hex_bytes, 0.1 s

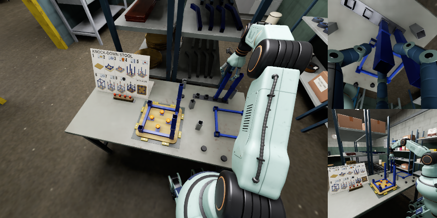R 409 531 604, -1 100 -1, 98 1 -21, 42, tips 0 -29 146, 25 14 147, -25 14 146. Base. Camera 783, 0 84 55, 100 0 0

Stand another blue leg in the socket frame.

802801898800800800B48800800800800800800800800800800800800
